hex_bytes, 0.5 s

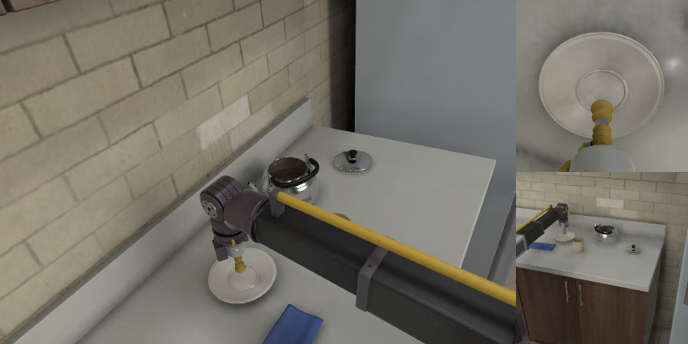R -123 602 521, 0 100 0, 31 0 -95, 40. Camera 1540, -8 57 82, 99 14 0

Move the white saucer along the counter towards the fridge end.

7FD7FE831800800800000
